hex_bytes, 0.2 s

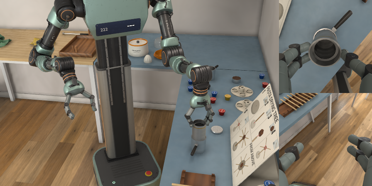R -277 764 1152, 37 64 -67, -88 0 -48, 83, tips 0 -51 145, 12 50 147, -12 50 147. L 226 849 1158, 1 100 -4, -96 0 -27, 52, tips 0 35 145, 12 -34 146, -12 -34 146. Base. Camera 999, -2 51 86, 100 4 0

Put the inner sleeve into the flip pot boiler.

8018028068008008005588008008008008008008008008008167FD89480579D7FFB42800800800800800800800800800800800800
